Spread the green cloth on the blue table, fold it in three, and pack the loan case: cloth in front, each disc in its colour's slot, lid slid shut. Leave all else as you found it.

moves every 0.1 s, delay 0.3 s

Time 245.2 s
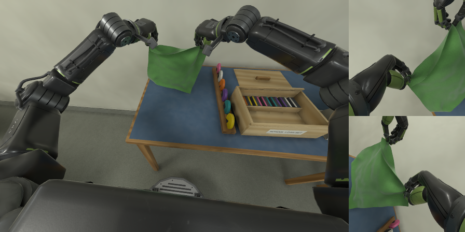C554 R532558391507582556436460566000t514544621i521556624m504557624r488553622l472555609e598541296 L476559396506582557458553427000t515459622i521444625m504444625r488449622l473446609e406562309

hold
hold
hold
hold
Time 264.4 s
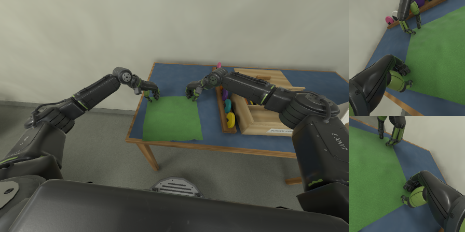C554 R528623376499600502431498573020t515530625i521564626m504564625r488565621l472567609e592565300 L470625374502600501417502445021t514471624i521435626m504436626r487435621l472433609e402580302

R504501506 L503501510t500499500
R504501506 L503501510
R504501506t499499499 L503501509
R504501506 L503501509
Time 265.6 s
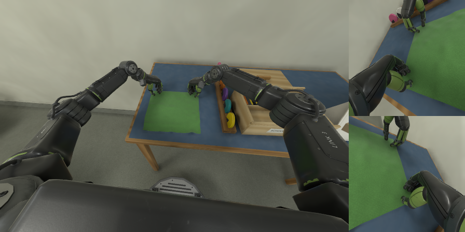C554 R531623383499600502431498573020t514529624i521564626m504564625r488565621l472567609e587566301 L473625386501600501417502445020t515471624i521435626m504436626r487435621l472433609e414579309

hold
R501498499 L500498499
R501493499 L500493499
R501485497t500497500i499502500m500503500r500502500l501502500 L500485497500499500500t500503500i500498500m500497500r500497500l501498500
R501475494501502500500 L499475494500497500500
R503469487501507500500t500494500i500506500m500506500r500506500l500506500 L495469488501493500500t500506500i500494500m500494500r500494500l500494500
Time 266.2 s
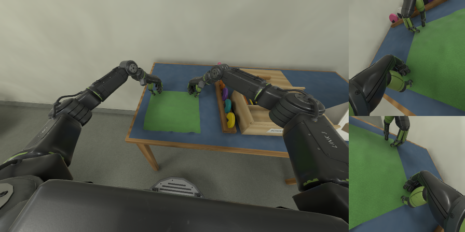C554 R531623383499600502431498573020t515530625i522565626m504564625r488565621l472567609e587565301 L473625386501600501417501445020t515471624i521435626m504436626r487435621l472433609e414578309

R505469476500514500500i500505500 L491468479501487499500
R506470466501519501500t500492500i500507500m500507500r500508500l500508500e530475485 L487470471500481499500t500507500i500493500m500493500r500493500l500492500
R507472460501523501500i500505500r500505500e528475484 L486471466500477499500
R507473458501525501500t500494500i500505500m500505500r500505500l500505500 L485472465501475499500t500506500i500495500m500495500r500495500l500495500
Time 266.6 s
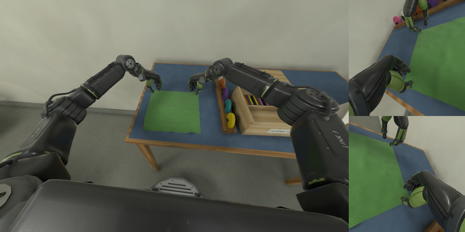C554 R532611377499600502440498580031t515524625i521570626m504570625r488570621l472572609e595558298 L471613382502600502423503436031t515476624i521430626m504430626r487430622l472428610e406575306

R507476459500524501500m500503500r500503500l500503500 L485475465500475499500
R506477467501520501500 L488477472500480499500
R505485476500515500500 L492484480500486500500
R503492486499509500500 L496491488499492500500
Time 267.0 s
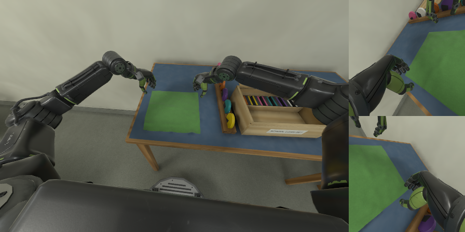C554 R535602363499600505466495594042t514518625i521576626m504575625r488576621l472578609e606550291 L465603370502600505447505415042t514482624i521425626m504424626r487424622l472422610e392571297

R501497494 L499496495499496500500
L500498499
hold
hold
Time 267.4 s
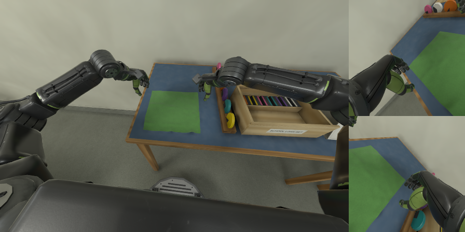C554 R536596354499600506485494599045t514517625i521576626m504577625r487577621l472579609e608548290 L462597362503600505464506407044t514483624i521424626m504423626r487423622l472421610e390569295

R498504503500502500500 L503504502500498500500
R495510509499505500500 L507511506499495500500
R492520517498508500500 L512520512498490501500
R490527523498511500500e475511518 L515526517498486501500
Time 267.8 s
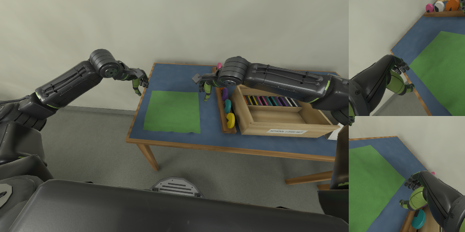C554 R536596354499600505485495599045t514517625i521576626m504577625r487577621l472579609e607548290 L462597362502600505465505407044t514483624i521424626m504423626r487423622l472421610e390570295

R490531523498511500500e473512518 L515530517498485501500
R491529519499510499500 L513530515498487501500e522512513
R494526512500507499500 L509526509499491500500
R497523505500504500500 L505522504500495500500
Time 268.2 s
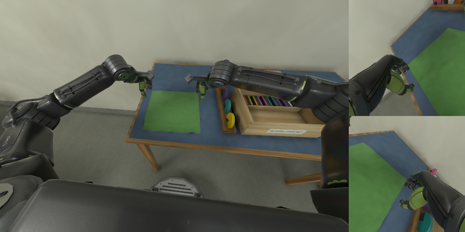C554 R532607363500600501500499600045t514517625i521576626m504577625r487577621l472579609e598552297 L467608369501600502483502401044t514483624i521424626m504423626r487423622l472421610e400575301

R499521501 L502521500
R499518499 L501518499
R500514499 L500513499
R501508499 L500508499
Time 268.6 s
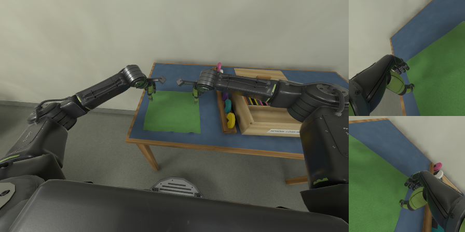C554 R530618367501600500508499600045t514517625i521576626m504577625r487577621l472579609e592558300 L470619372500600500492500400044t514483624i521424626m504423626r487423622l472421610e404579303

L501503499
R501500499
hold
L500499499
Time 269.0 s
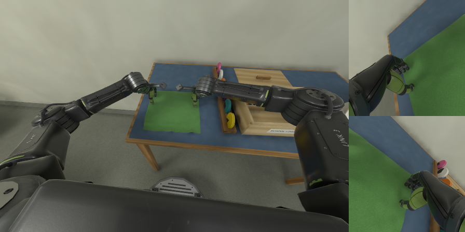C554 R530623367501600501508499600045t514517625i521576626m504577625r487577621l472579609e592561300 L470624372500600501492501400044t514483624i521424626m504423626r487423622l472421610e404581302

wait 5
R501500499 L500500499
R501501499 L500501499
R501503499 L500503499
R500504499 L501504499
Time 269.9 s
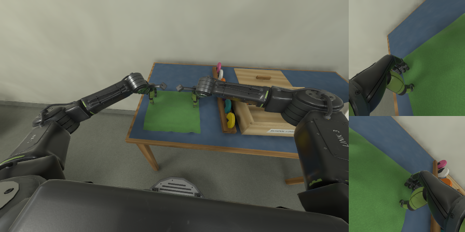C554 R530623367500600501508499600045t514517625i521576626m504577625r487577621l472579609e592561300 L470624372500600501492501400044t514483624i521424626m504423626r487423622l472421610e404581302

R500505499 L501504499
Rt501500499 L501504499t501500500
L501505500
Rt502500500 Lm500499500
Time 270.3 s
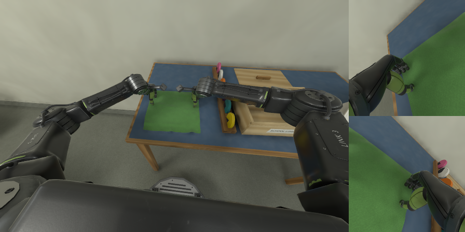C554 R530624368500600501508499600045t514517625i521576626m504577625r487577621l472579609e591562301 L470625372500600501492501400044t514483624i521424626m504424625r487423622l472421610e404582302

Rt502501500 L500505499i500499499
Ri500501500 Lt502499500
Rm500501501
R501504498499500500500
Rt503501501 L500504499499500500500m501498501
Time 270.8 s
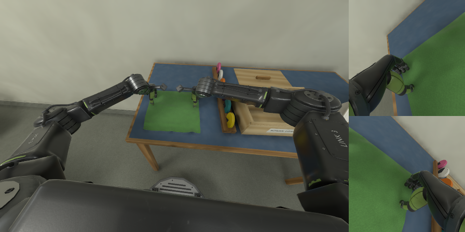C554 R530624368500600501507499600045t514516624i521576625m504576625r487577621l472579609e591562301 L470626373500600501492501400045t514484624i521423625m504424625r487423622l472421610e405582303

R501505499t501504500i500498500m500499500r500494500l500494500 Lt502496500i500501500m500500501r500505500l500505500
Rt501511499i500494500m500497500 Lt502489499i500505500m500502500
Rt501518497i500491499m500495499l500495500 Lt502482497i500508499m500504499
R501504498499500500500t501518496i500490498m500494499r500497500l500497500 L500505498t501481496i500509499m500505499r500502500l500502500
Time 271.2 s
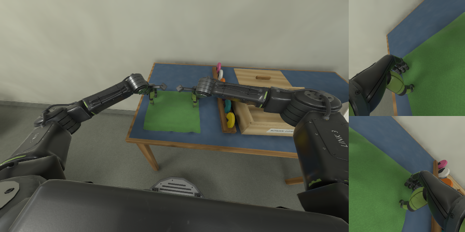C554 R530624368500600501507499600045t515517624i521576625m504576625r488576621l472578609e591562301 L470626373500600500492500400045t515484624i521423625m504424625r487424622l472422610e405582303

Rt501514497i500490498m500494499r500496500l500496500 Lt501486497i500508499m500506500r500503500l500503500
R500504497t500505499i500494499m500495500r500495500l500495500 Li500507499m500505500r500504500l500504500
R500504497t500504500i500495500m500496500r500495500l500495500 L500504497t500495499i500506499m500505500r500505500l500505500
Rt500500501m500497501r500495500l500495500 Lt500498500i500504500r500505500l500505500
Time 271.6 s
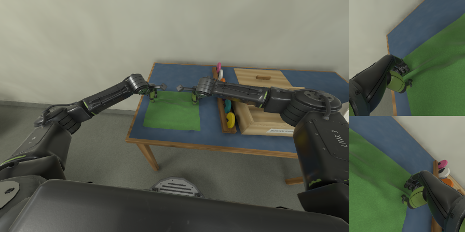C554 R530624368500600501507499600015t517537621i521565624m504569624r488569621l472571609e591562300 L470626373500600501492501400016t516463621i521433624m504431623r487430622l472428610e405582302

R501505497t499497502i500499501 L500504498t499502501i500501500m500502501r500504500
Rt499495502r500496500l500496500 Lt499505502i500499501r500503500l501503500
Rt499495501m500499501r500497500l500497500 L500505497t499506503m500500502r500503500l501503500
Rt499496501r500497500l500497500 Lt499506502i500497501
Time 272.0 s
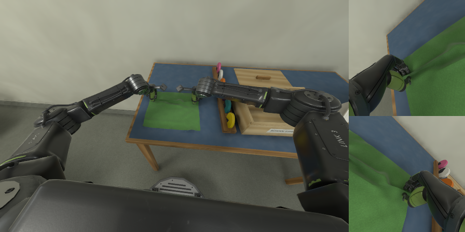C554 R530624368500600501507499600012t516536622i521562624m504565624r488563621l472565609e591562300 L470626373500600501492501400010t516462621i521437623m504435623r487435622l472433610e405582302

Rt500496501i500501501r500499500l500499500 L499506498498500501500i500497501r500501500l500501500
Rt500495501i500503501m500501501r500503500l500503500 L499506498t500506501i500497501m500498501r500498500l500498500
R501506498t499494502r500505500l500505500 Lt500502501r500499500l500500499
Rt499494502i500504501m500501501 Lt500495500i500500501m500499501
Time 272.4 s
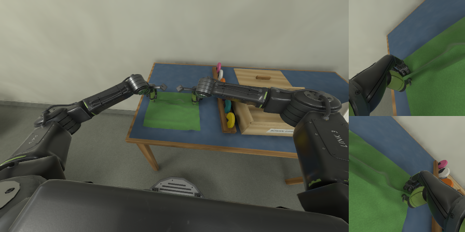C554 R530624368500600501507499600014t516534623i521562624m504564624r488560621l472562609e591562300 L470626373500600501491501400015t515466623i521436624m504436624r487438622l473436610e405582303

Rt499494502 L499505498t501488497i500504499m500501500r500501500l500501500
R501506498t499493502i500504502 Lt501487496i500506499m500503500
R501505498t500500501i500501501r500495500l500495500 Lt501489496i500507498r500502500l500501500
Rt500508498i500497499m500499500 L500505497m500503500r500502500l500502500
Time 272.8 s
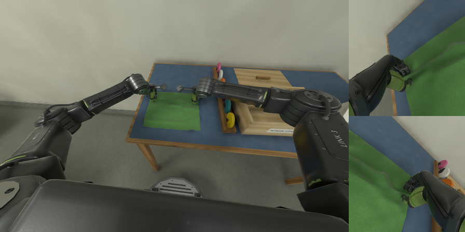C554 R530624369500600501507499600017t516532624i521563625m504564625r488565621l472567609e591562301 L470626373500600501491501400007t516459621i521437624m504436624r487437622l473436609e405582303

Rt501516495i500493498m500496499r500495500l501495500 Lr500502500
Rt501515495i500492498m500495499
L500505497r500501500l500501500
Rt501506498i500496499m500498500r500498500l500498500 Lt500495499i499504500m500501501
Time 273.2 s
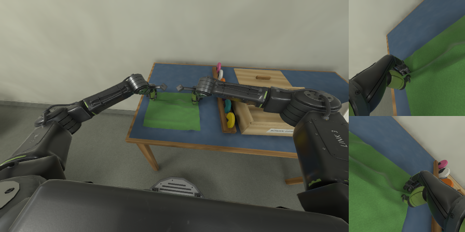C554 R530624368500600501507499600008t516539622i521560624m504563624r488560622l472562609e591562300 L470626373500600501492501400000t516455620i521440623m504439623r487439622l473437609e405582303

Rt501506498i500495499m500498500 Lr500501500
Rt501507498m500497500r500498500l500498500 Lm500502500r500501500l500501500
R501505498i500494498m500497499r500498500 Lt501494498i500505499m500502500r500502500l500502500
Rt501507497m500497499l500498500 L499506498t501493498m500503500r500502500
Rt501508497i499493498m500496499r500498500 Lt501493497i500506498
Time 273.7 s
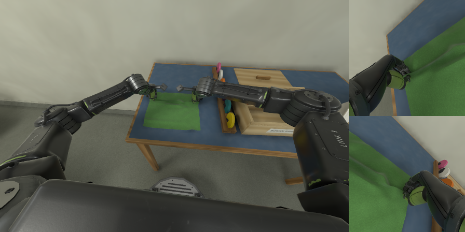C554 R530624368500600501507499600000t516544621i521558624m504559624r488557622l473559609e591562301 L470626373500600501491501400000t516455621i520441624m504440624r487441622l472439609e405582303

Lr500501500l500501500
R500506498 L500505498t501492497i500507498r500501500l500501500
Rt501509497i500493498r500499500l500499500
R501506497 Ll500501500
Lm500503499r500501500
Ri500492498m500496499r500499500l500499500
Rt501510496
hold
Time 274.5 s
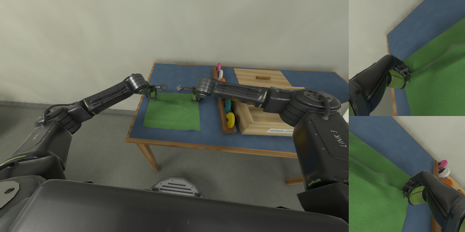C554 R530624369500600501507499600000t516544622i521557625m504558625r488554622l472556609e591562301 L470626373500600500492500400000t516455621i521441624m504441624r487444622l472441609e405582303

Ri499492497m501496499r500499500l500499500
Rt501511496
hold
R501506497m500496498
R500505497i500491497r500499500l500499500 L500504498
R500502497 L501502497
R499500497 L502499496
R498493494500500500500 L502493493500500500500
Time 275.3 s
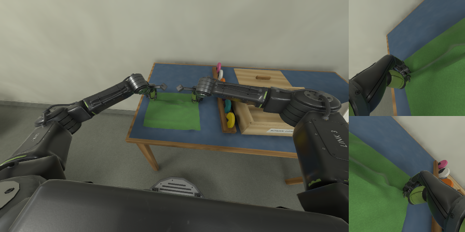C554 R530624368500600501507499600000t516544622i521557625m504557625r488553622l472555609e591562301 L470626373500600500492500400000t516455621i521441624m504441624r487444622l472441609e405582303

R497485489502500500500 L502485489502500500500
R497478484503501500500m500498500 L501478483503499500500l500501500
R497475479503501500500 L501475478503499500500
R497478477t500495504i500497501m500499502r500495500l500495500 L500478477502500500500t501492497
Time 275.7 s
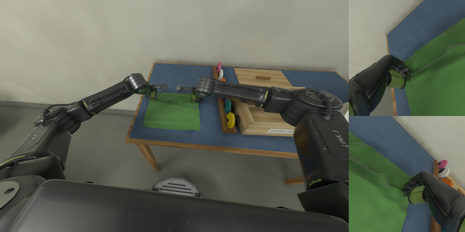C554 R529621365500600501507499600000t515547621i521556625m504554623r488552622l472554609e592561299 L471623370500600501492501400000t516455621i521440625m504442624r487444622l472441609e404581301

R499488485m500498502 L499488486
Rt500498502i499495500m500497501 L500497495
Rt500504498i499495498m500499499r500502500l501502500 Li499508498r500501500
R500499499500500500500t501512495i499492497m500497498 L500499500
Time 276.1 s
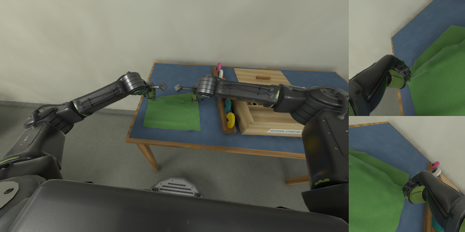C554 R528613358500600504508496600000t515543625i522554626m504553626r487548622l472550610e595558299 L471615363500600504492504400000t516454621i521440625m504442624r487444622l472442609e400580301

Rt501505499i500496499m500499500 L500498499t501491496
Rm500499500 Lm500503499
Rt501503499 Li500508497
hold
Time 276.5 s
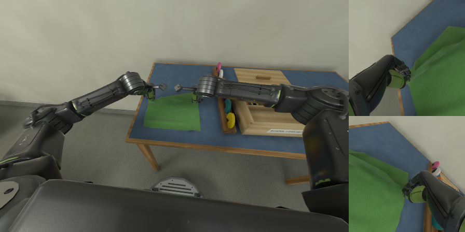C554 R528613358500600504508496600000t515544624i521553626m504552625r487550622l473552610e595557298 L470615362500600504492504400000t516455621i521441625m504442624r487445622l472442609e400580300

Ll500501500
hold
hold
hold
hold
Ri500497499
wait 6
R501499500t500503499i499498499r500501500l500501500
R501500502t500498500i500501499m500502500r500503500l500503500
R500500503t500490500i500508500m500508500r500508500l500507500
R499500504t500492500i500505500m500506500l500505500
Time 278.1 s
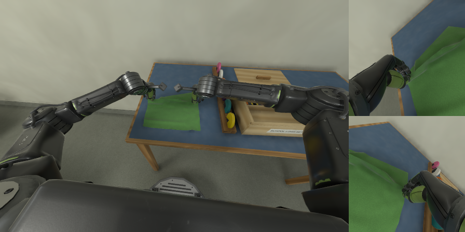C554 R528613358500600504508496600000t515543624i522553626m504552625r487551622l473553610e595558298 L470615362500600504492504400000t516454621i522441625m504442624r487445622l472443609e400580300

R500500505499500500500t500488500i499510500m500511500r500511500l500508499
R500500506t500494500i499504499m500505500r500506500l500506500
R500500506t500491500i500509499m500509500r500509500l500509500
R500500505t500495500i500505500m500505500r500505500l500507500
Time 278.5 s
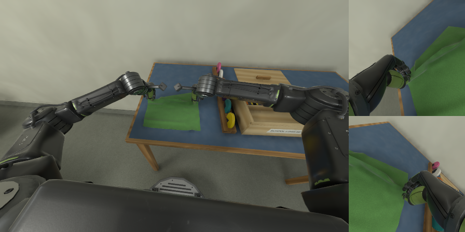C554 R528614360501600504508496600008t515536624i522559626m504558625r487558622l473559610e594558299 L470615362500600504492504400000t516454621i522441625m504442624r487445622l472443609e400580300

R500500505500500500500t500492500i500508500m500508500r500508500l500510500
R500500506499500500500l500507500
R499500506t501492500i500508500m500508500r500508500l500508500
R500501506i500505500m500505500r500505500
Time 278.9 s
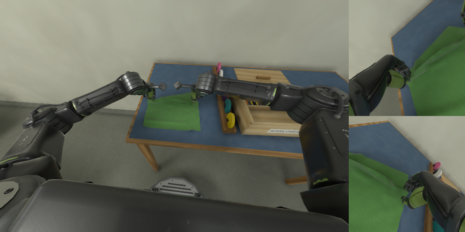C554 R528614363500600503508497600027t514526624i521568625m504568625r487569622l473570609e593558300 L470615362500600504492504400000t516454621i522441625m504442624r487445622l472443609e400580300

R500501505t500493500i500507500m500507500r500507500l500507500
R500501505499500500500
R500503505
R500507504
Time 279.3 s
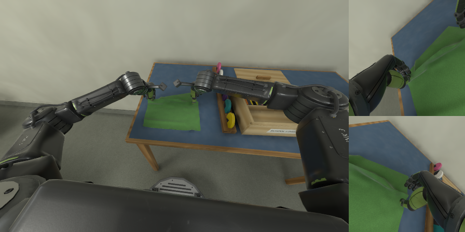C554 R528615365500600502508498600042t515519624i521575625m504575625r487576622l473578609e591559300 L471615362500600504492504400000t516454621i522441625m504442624r487445622l472443609e400580300

R500512501
R500516500
R501514499
R501509499
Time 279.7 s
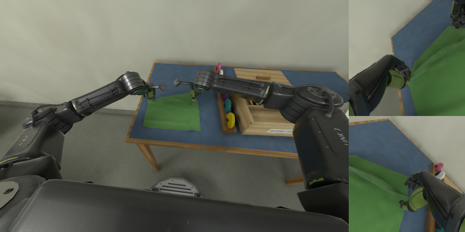C554 R527617368501600500508500600049t515515624i521579625m504579625r487580622l473582609e590560301 L470615362500600504492504400000t516454621i522441625m504442624r487445622l472443609e400580300

R501504499
R500501499500500501500
hold
hold
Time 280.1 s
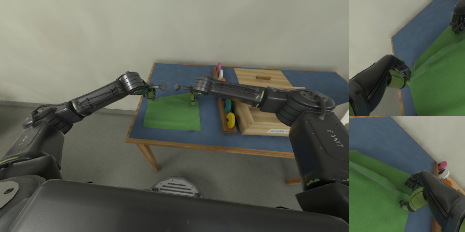C554 R527623368501600501508499600049t515515624i521579625m504579625r487580622l473582609e589563301 L470615362500600504492504400000t516454621i522441625m504442624r487445622l472443609e400580300

hold
R501500499
R501502499
R500504499
R500504499
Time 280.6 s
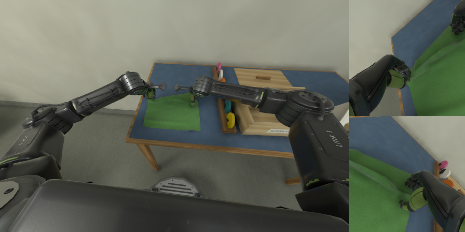C554 R527624368500600500508500600049t515515624i521579625m504579625r487580622l473582609e589563301 L470615362500600504492504400000t516454621i522441625m504442624r487445622l472443609e400580300

R501505499
hold
Rm500501501
Rt501501501
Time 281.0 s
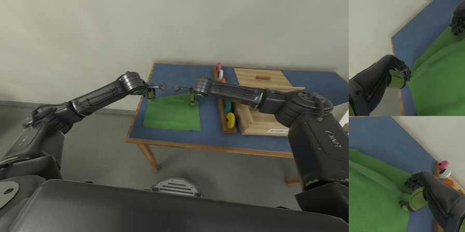C554 R527624369500600501508499600050t514514624i521579625m504578625r487580622l473582609e589564301 L471615363500600504492504400000t516454621i522441625m504442624r487445622l472443609e401580301

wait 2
Rm500502501
hold
R500505498499500500500t502501500m500503501
Rt501504499i500499500m500500501r500494500l500494500
R501504498t501511499i500495500m500497500
Rt501518497i500491499m500495499l500495500
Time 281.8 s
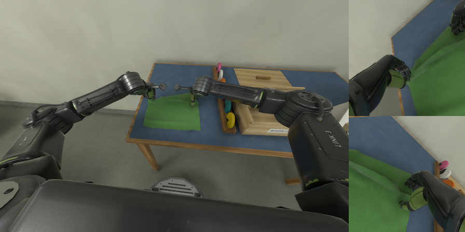C554 R527624369500600500508500600050t515514625i521579625m504578625r487580622l473582609e589564301 L471615363500600504492504400000t516454621i522441625m504442624r487445622l472443609e401580301

Rt501517497i500490499m500494499r500497500l500497500
R500504497t501514497i500491499m500494500r500495500l500496500
R500504497t500505500r500494500l500495500
Rt499499501i500497500m500497501r500494500l500494500
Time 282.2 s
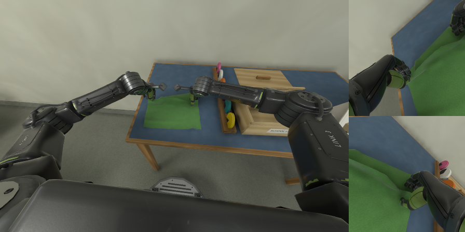C554 R527624369500600500508500600028t516530622i521572624m504574624r487574622l472575609e589564301 L471615363500600504492504400000t516454621i522441625m504442624r487445622l472443609e401580300

R501504497t499495502m500498501r500495500l500495500
R501505497t499495501i500500501r500498500l500497500
Rt500493501i500502501m500501501r500502500l500502500
Rt499491501i500505501m500503501r500506500l500506500
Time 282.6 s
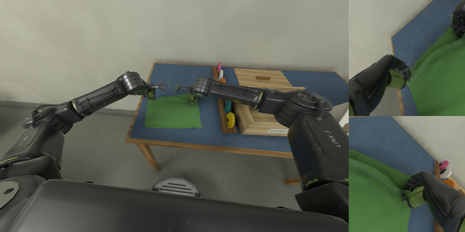C554 R527624369500600501508499600020t516533623i521567624m504568624r487566622l472568609e589564301 L471615363500600504492504400000t516454621i522441625m504442624r487445622l472443609e401580300

Rt500491502m500504501r500506500l500507500
Rt500492501i500506501m500504501
Rt500492501i500506501m500504501
R501505498t500500501i500501501m500501501r500494500l500493500
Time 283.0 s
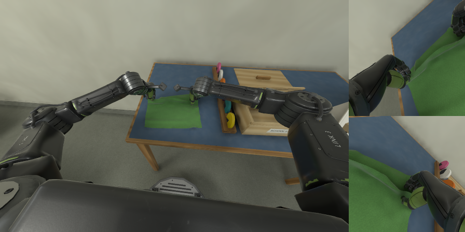C554 R527624369500600501508499600027t515527623i521568625m504569624r487571622l472573610e589564301 L470615363500600504492504400000t516454621i522441625m504442624r487445622l472443609e401580301

Rt500508499i500497500m500499500
Rt501515497i500493499m500497500
R501505498t501517496i500492498m500496499
Rt501513496i500492498m500496499r500498500l500499500
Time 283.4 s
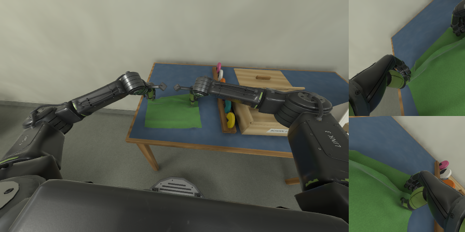C554 R527624369499600500508500600027t515528624i521569625m504570624r487567622l472568610e589564301 L471615363500600504492504400000t516454621i522441625m504442624r487445622l472443609e401580301

Rm500497500r500498500l500498500
Rt500504499i500496500m500497501r500497500
R501504497i500497500m500498501l500498500
Rt500503500i500497500m500498501r500498500l500497500
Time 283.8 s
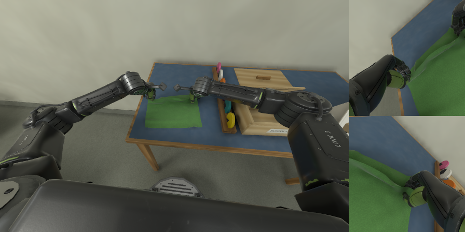C554 R527624369500600500508500600005t516543619i521561623m504565623r487564622l472567610e589564301 L471615363500600504492504400000t516454621i522441625m504442624r487445622l472443609e401580300

R501505497t500501501r500497500
Rt500503499i500496499m500498500l500497500
Rt500505499i500495499m500498500r500497500l501497500
hold
Ri500495499m500499500
